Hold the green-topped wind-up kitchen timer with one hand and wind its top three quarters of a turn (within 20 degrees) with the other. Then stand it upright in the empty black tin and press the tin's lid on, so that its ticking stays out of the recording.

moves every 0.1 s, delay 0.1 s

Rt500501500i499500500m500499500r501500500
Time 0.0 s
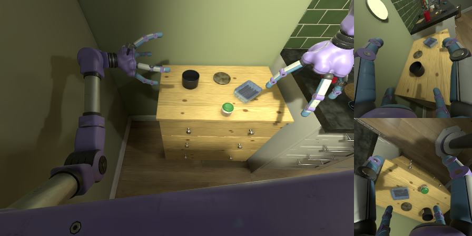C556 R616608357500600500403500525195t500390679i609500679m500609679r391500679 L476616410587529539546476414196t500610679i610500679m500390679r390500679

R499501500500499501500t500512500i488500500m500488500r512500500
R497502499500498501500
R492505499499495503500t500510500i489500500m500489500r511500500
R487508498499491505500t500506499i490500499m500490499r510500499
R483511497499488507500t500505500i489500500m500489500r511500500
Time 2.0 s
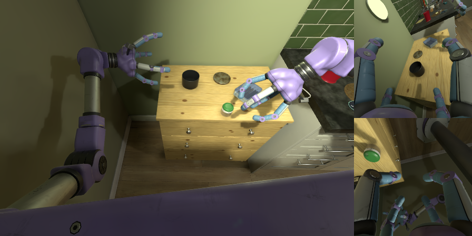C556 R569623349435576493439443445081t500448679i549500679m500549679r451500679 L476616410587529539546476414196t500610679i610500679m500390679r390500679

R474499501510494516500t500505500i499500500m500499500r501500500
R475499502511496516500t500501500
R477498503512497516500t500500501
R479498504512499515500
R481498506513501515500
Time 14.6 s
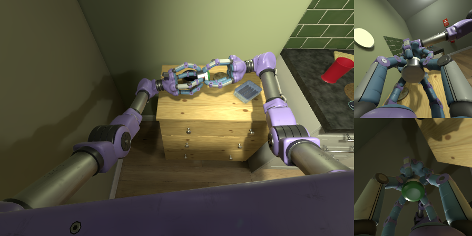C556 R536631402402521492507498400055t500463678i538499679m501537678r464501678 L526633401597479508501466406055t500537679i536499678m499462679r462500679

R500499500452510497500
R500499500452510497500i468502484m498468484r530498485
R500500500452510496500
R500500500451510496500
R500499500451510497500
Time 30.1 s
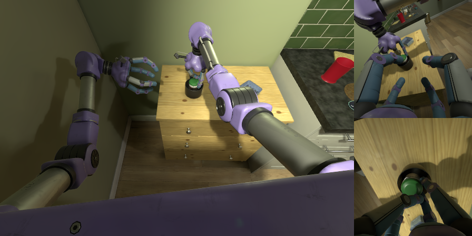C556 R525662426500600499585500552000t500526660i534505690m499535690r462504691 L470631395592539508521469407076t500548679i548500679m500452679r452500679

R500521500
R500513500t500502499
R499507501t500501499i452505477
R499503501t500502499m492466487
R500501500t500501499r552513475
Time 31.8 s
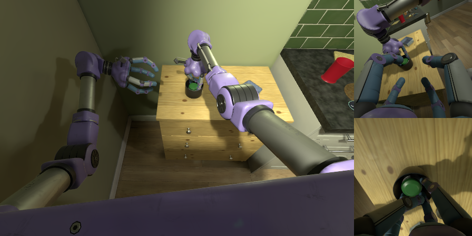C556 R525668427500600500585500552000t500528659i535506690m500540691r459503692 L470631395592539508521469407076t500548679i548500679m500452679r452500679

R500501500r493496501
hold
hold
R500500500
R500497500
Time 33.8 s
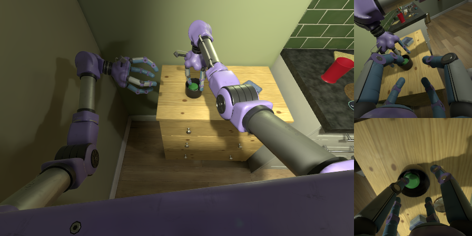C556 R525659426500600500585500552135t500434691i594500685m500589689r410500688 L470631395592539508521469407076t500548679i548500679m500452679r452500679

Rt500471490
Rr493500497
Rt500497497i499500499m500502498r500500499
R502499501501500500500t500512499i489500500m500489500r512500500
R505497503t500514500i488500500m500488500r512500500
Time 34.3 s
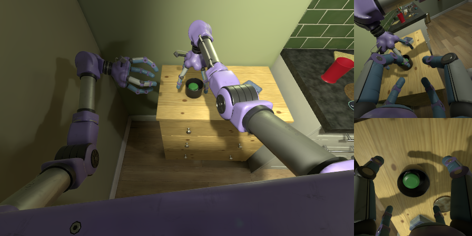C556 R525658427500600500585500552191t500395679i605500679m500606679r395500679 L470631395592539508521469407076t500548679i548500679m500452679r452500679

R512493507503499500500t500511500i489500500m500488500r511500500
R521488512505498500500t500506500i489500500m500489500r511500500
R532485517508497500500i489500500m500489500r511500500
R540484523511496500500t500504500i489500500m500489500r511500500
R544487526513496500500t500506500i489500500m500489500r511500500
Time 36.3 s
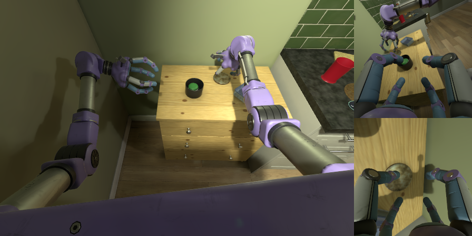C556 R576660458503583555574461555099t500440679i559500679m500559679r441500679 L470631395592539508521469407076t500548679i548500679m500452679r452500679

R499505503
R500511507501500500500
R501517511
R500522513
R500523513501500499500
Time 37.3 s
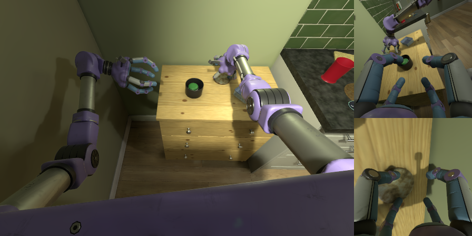C556 R576673464503582557574460554098t500442679i560500679m500559679r441500679 L470631395592539508521469407076t500548679i548500679m500452679r452500679

Rt500498500r499500500
hold
hold
R500504499t500497501
R500504497
R498504494r498499500
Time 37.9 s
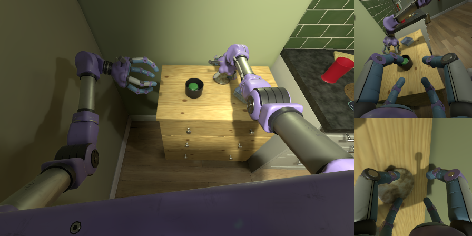C556 R576673464503583556574460554098t500442678i560500679m500559679r441500679 L470631395592539508521469407076t500548679i548500679m500452679r452500679

R497504490t500496501
R494504483
R492504477t500495501
R490504473
R489504472t500494501r498499500
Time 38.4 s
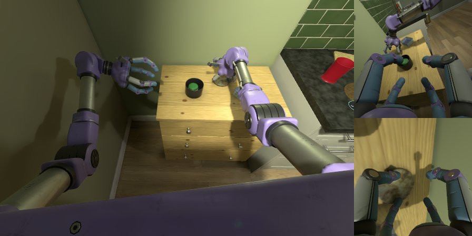C556 R573673457503582557574460554097t500442679i560500679m500559679r441500679 L470631395592539508521469407076t500548679i548500679m500452679r452500679

R489504472
R489504472t500494501r498499500
R489504472t500493501
R489504471
R489504472
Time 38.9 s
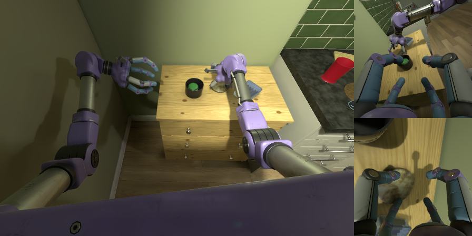C556 R568673443503582557574460554098t500441679i560500679m500559679r440500679 L470631395592539508521469407076t500548679i548500679m500452679r452500679

R490504473
R492504478t500493501
R494505483
R496505490
R498504494r499499501
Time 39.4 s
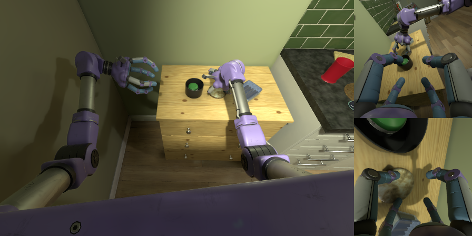C556 R564673432503582557574460554099t500441679i560500679m500559679r440500678 L470631395592539508521469407076t500548679i548500679m500452679r452500679

Rt500493502
R500505497
Rt500493502
R500505498
R500504498t500487501i505500500m500506500r493499500
R500501498t500478500i512500500m500512500r485499500
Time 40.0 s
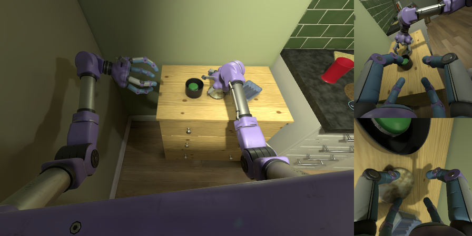C556 R563673432502582557574460554100t500441679i560500679m500560679r440500679 L470631395592539508521469407076t500548679i548500679m500452679r452500679

R500498498499500499500t500476499i511500500r483500500
R500496498496500499500t500479498r485500499
R500495497492499500500
R500496496487498500500t500503500i494500499m500494499r507500499
R500499496483498500500t500523500i477500497m500477496r528501497
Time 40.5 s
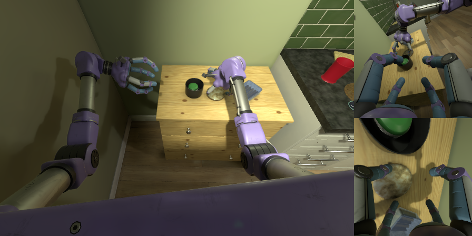C556 R563671430502588547573467559133t500417678i570500679m500570679r423499678 L470631395592539508521469407076t500548679i548500679m500452679r452500679

R500502496480498500500t500538496i459500490m500459489r547501490
R500502496480498500500t500502501i505500501m500506501r499500501
R500501496482498500500t500490501i521500503m500521503r482500503
R500502496485498501500
R500501497489499501500
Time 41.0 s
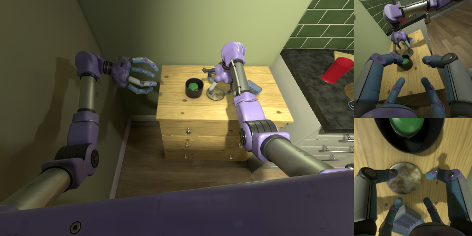C556 R563672427500599517571488569118t500430679i567500679m500567679r433500679 L470631395592539508521469407076t500548679i548500679m500452679r452500679

R500500498493499500500t500499500
hold
R500500500499500500500
hold
hold
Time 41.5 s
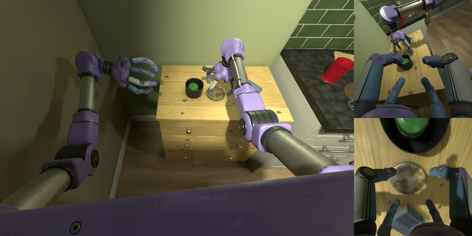C556 R564672426500599511570493571122t500429679i571500679m500571678r429500679 L470631395592539508521469407076t500548679i548500679m500452679r452500679

R498501498
R496502496499499500500
R493505494496499500500
R493509494493499500500
R496515496493499500500
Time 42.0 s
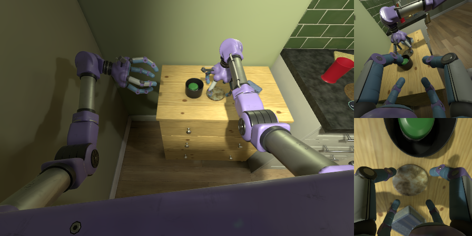C556 R561674423500600505570496572122t500429679i571500679m500571678r429500679 L470631395592539508521469407076t500548679i548500679m500452679r452500679

R499519499494500500500
R500517500
R500511500
R500507500
R500504500
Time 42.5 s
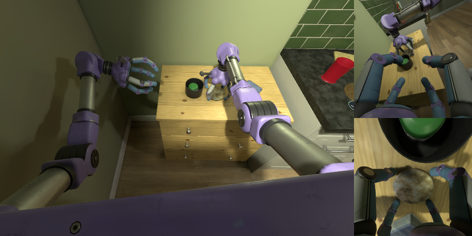C556 R561681423500600500570500572122t500429679i571500679m500571678r429500679 L470631395592539508521469407076t500548679i548500679m500452679r452500679

R500503500
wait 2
Rt500505500i495500500m500495500r505501500
hold
Rt500505500
Rt500505500i495500500m500495500r505500500
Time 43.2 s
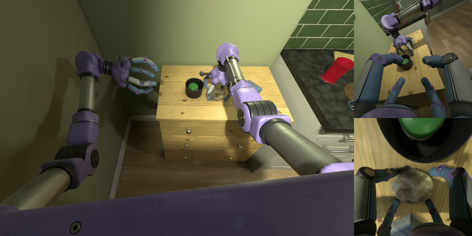C556 R561682423500600500570500572115t500433679i569500679m500567678r430500678 L470631395592539508521469407076t500548679i548500679m500452679r452500679

Rt500500501i495500500r505500500
Rt500499500i495500500m500500501
Ri500500501r505500500
hold
Rt500515498i480500497m500480497r519500497
Rt500529493i460500489m500460489r539500490
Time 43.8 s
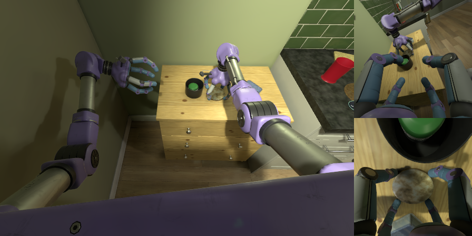C556 R561681423500600501570500572112t500434679i566500679m500566679r435500678 L470631395592539508521469407076t500548679i548500679m500452679r452500679

Rt500540487i445500478m500445478r553500479
hold
Rt500536489i448500480m501448480r551501481
Rt500526491i458501484m501459484r543501484
Rt500527491i458500484m502459484r544502484
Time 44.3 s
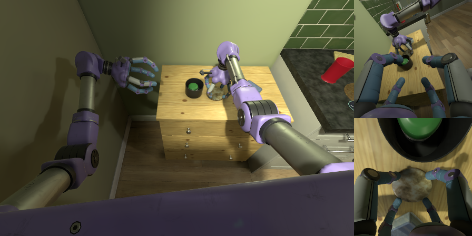C556 R561680424500600501569500572094t500443677i558500677m498557677r440498677 L470631395592539508521469407076t500548679i548500679m500452679r452500679

Rt500528491i457500483m502458483r545502483
Rt500529490i456500482m502457482r546502482
R500509497t500530490i455500482m502456482r547502482
R500508497
R500506497
R500503497
R500498498
R500492498
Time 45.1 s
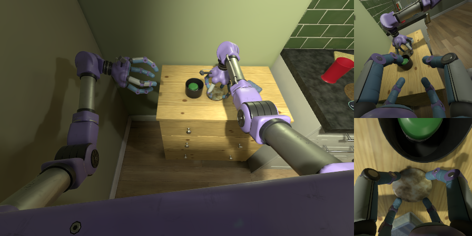C556 R561680423500600501569499572094t500443677i557500677m498557678r440499678 L470631395592539508521469407076t500548679i548500679m500452679r452500679

R498481500502500500500
R496470500505500500500
R492461500508500501500
R488454500510500501500
R478457500508500502500
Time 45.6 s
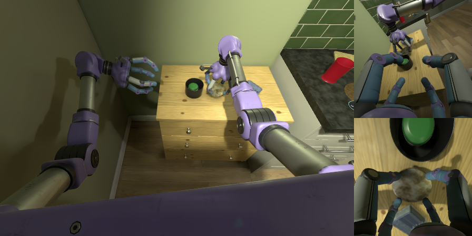C556 R558666423499600510569494572094t500443677i557501678m497557678r440499678 L470631395592539508521468407076t500548679i548500679m500452679r452500679

R464467502505500503500
R453482504501500504500
R448496504497499505500
R454505503495499504500
R465506502496500503500
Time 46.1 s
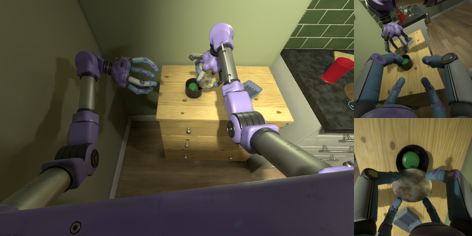C556 R537655425493599513569495572094t500443677i557501678m497557678r440499678 L470631395592539508521469407076t500548679i548500679m500452679r452500679

R477503501498500503500
R488502501499500502500
R495501501
hold
hold
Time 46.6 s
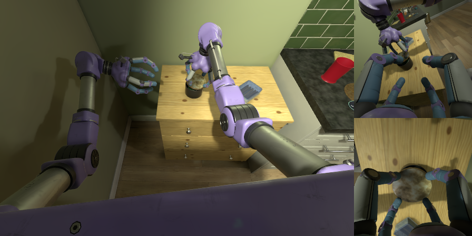C556 R528656425490599510570500572094t500443677i557501678m497557678r440499678 L470631395592539508521469407076t500548679i548500679m500452679r452500679

R500500500
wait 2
R500501500
R500503500
R500505500499500500500
R500506500
R500508500499500499500
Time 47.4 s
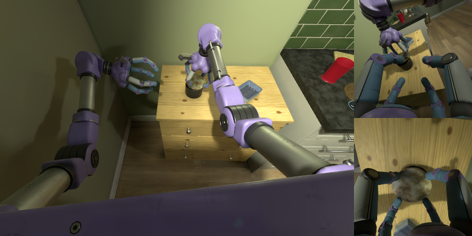C556 R528658425490599509570500572094t500443677i557501678m497557678r440499678 L470631395592539508521469407076t500548679i548500679m500452679r452500679

R499509501
R498508502
R497505503
R495502505
R494501505499500499500
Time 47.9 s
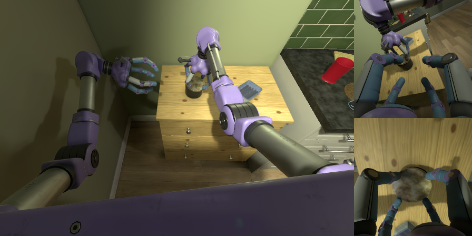C556 R527662426491599508570500572094t500444677i557501678m497557678r440499678 L470631395592539508521469407076t500548679i548500679m500452679r452500679

R496501504497500497500
R497502503496500496500
R498502502497500496500
R498502501497500496500
R499501501497500497500
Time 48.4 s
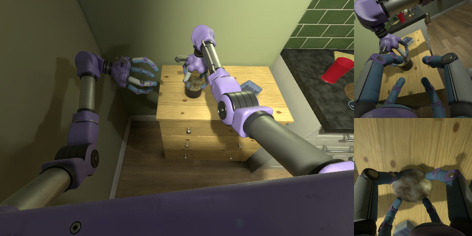C556 R526663427497600503570500572094t500444677i557501678m497557678r440499678 L470631395592539508521469407076t500548679i548500679m500452679r452500679

R499501501498500498500
R499501500499500498500
R499500500
hold
hold
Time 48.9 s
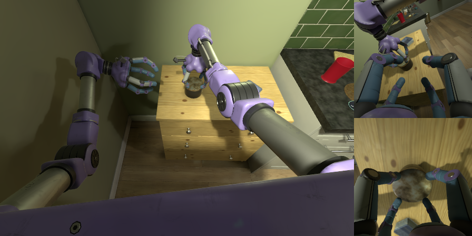C556 R525663428500600500570500572094t500444677i557501678m497557678r440499678 L470631395592539508521469407076t500548679i548500679m500452679r452500679

hold
R500503500
R500506500
R500507500
R500507500
R500510500
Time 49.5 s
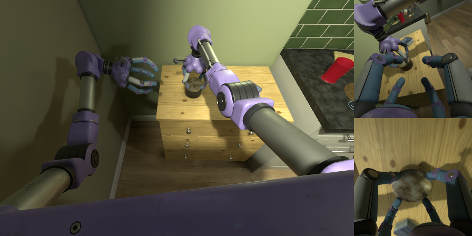C556 R525664428500600501570499572094t500443677i557501677m497557678r440498678 L470631395592539508521469407076t500548679i548500679m500452679r452500679

R500513500
R500515499
R500517499
R500520498
R500522498
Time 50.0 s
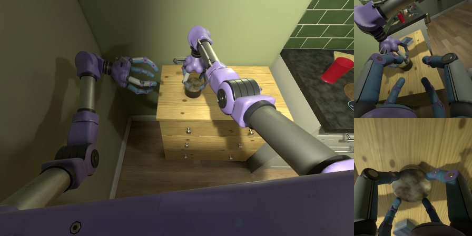C556 R525665429500600500569499572094t500443677i556501677m496557678r439497678 L470631395592539508521469407076t500548679i548500679m500452679r452500679

hold
hold
R500500500t500529490i457499482m504456482
R500499499t500519495i469499490m504469490r536503490
R499500499500500501500t500499500i495499499m504495499r509503499
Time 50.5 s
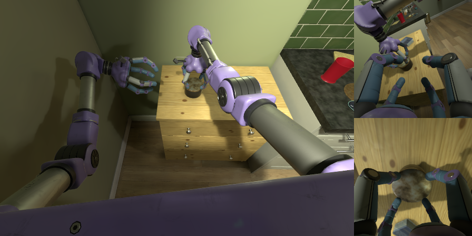C556 R525664428500600500569500572094t500443677i556501677m496557678r439497678 L470631395592539508521468408076t500548679i548500679m500452679r452500679

Rt500485502i515499502m504514501r490503501
R500498501t500482502i518499501m504518501r486503501
R500496500t500481501i520500501m503521501r483502501
R501495499500496500500t500493500i509500500m501509500r490501500
R501496499500492500500t500499500i502500500m500502500r498500500
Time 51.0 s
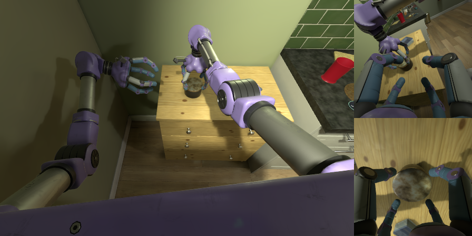C556 R525663428500600500569500572130t500425679i574500679m500574679r426500679 L470631395592539508521469407076t500548679i548500679m500452679r452500679

R500497500500489500500t500503500r502500500
R500497500500488500500i498500500
R500499500500491500500m500499500
R500500500500494500500i499500500
R500502500
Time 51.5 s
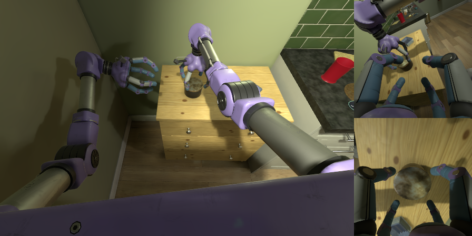C556 R525662428500600500555500583128t500427679i574500679m500574679r426500679 L470631395592539508521469407076t500548679i548500679m500452679r452500679

R500505500501499501500
R500512499504500501500
R500518501506500501500
R498515509507500501500
R496506519507500502500
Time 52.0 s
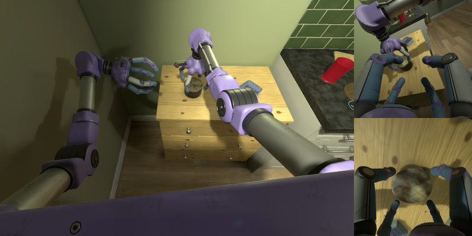C556 R525668428498600506554496584127t500427679i573500679m500574679r426500679 L470631395592539508521469407076t500548679i548500679m500452679r452500679

R495500523507500502500
R495499524507500501500
R495499521507500501500
R496498518506500501500
R497499512504500501500
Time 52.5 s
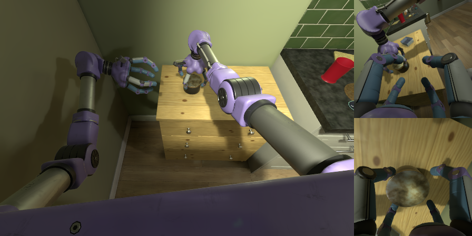C556 R523668440496598517554488583128t500426679i573500679m500574679r426500679 L470631395592539508521469407076t500548679i548500679m500452679r452500679

R499499508
Rr501499499
R500499501501500500500
hold
Rt500501500
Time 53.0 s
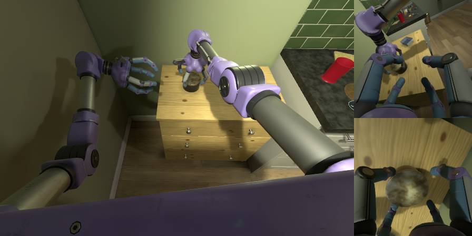C556 R522668442495598520554486583128t500426679i573500679m500574679r426500678 L470631395592539508521469407076t500548679i548500679m500452679r452500679

Rr501500500
Rt500494500i506500500m500506500r494500500
Rt500486500i511500500m500511500r487500500
R500499499t500488500r486500500
R500498496t500494500r493500500
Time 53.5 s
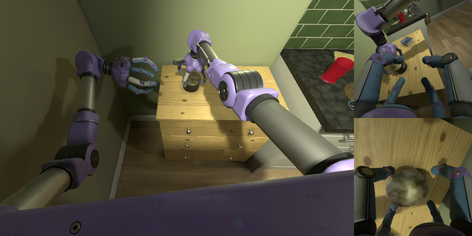C556 R522668443495598520554485583147t500415679i582500679m500582679r416500679 L470631395592539508521469407076t500548679i548500679m500452679r452500679

R501497493r499500500
R502490491t500501500
R504481490
R506470489500501502500
R510462488499501504500
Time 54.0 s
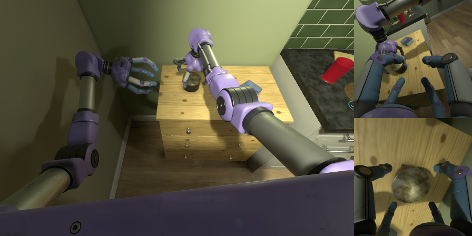C556 R523662438495598521554485583149t500415679i584500679m500584679r415500679 L470631395592539508521468407076t500548679i548500679m500452679r452500679

R517461486499500506500
R520465485498500507500
R517477488498500506500
R510486493
hold
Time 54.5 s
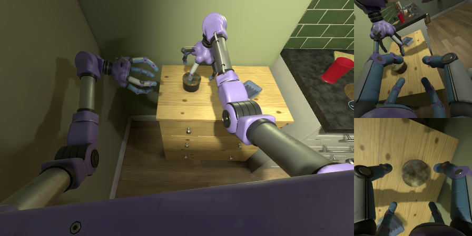C556 R531645432485597520555491583149t500415679i584500679m500584679r415500679 L470631395592539508521469407076t500548679i548500679m500452679r452500679

hold
R500500500
R500499500500500501500
hold
hold
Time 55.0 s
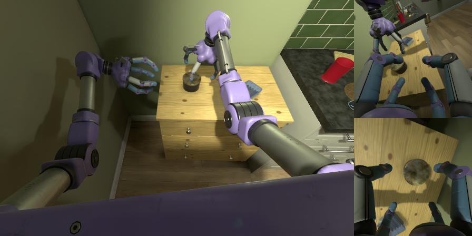C556 R531644431484597519555492583149t500415679i584500679m500584679r415500679 L470631395592539508521469407076t500548679i548500679m500452679r452500679

hold
hold
hold
hold
hold
